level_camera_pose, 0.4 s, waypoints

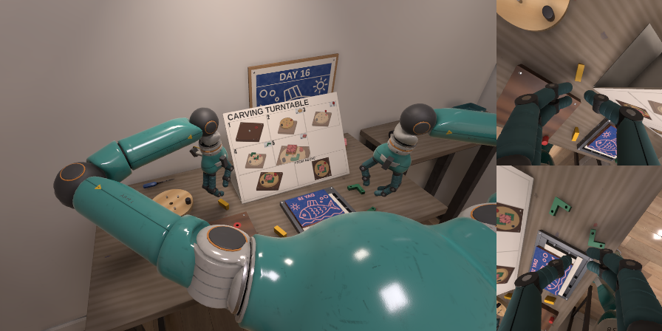R 342 537 608, -15 98 15, 73 21 -65, 22, tips 0 -20 145, 12 19 147, -12 19 147. L -102 550 638, 9 99 9, 56 -13 82, 17, tips 0 16 143, 12 -18 145, -12 -18 145. Base. Camera 1471, -2 59 80, 100 4 0
R585634402485598515573521435022t500500500i500500500m500500500 L475638410509599509556487582017t500500500i500500500m500500500 B500500500

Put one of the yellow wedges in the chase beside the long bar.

R597629407470592525589537472022m500499500 L474644414500600501570500571011t500504503i500499502m500499502
